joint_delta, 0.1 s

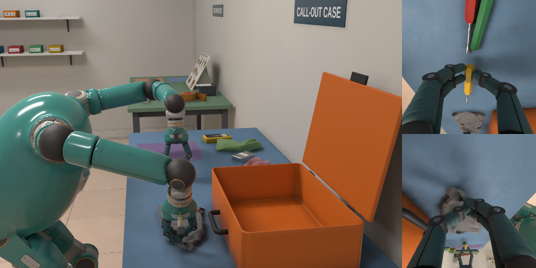R joints 74 110 -63 77 -43 82 -17, 434 -529 840, 0 43 -90, -100 -1 0, 0, tips 0 -5 145, 12 0 146, -12 4 146. L joints 123 44 -78 100 -81 80 76, 478 -30 854, 0 -15 -99, 99 -12 2, 12, tips 0 15 145, 12 -14 147, -12 -13 147. Torso joints 343. Base. Camera 346 -1591 1419, 13 95 -27, 99 -14 -1

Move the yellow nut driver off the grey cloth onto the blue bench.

R500501500502500500501500t500523486i500480489m500480489 L497524506526503498508488t500483492i500515494m500511496
